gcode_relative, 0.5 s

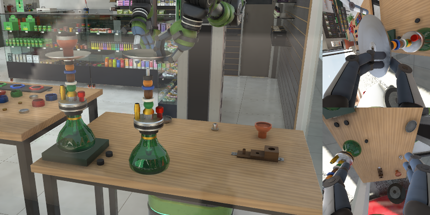R 466 -123 1062, 2 17 -98, -100 9 0, 126, tips 0 -72 145, 12 71 146, -12 71 147. L 696 1 1114, -28 -78 -56, 19 52 -83, 0, tips 0 20 150, 12 10 129, -12 11 129. Base. Camera 1701 315 1277, -91 -27 -31, -29 96 0

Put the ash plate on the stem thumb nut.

T1 G91 G1 X0.0 Y0.0 Z0.0 A0.0 B0.0 C0.0 S126.1
T2 G91 G1 X0.4 Y1.3 Z-26.6 A0.3 B-0.2 C0.0 S0.0
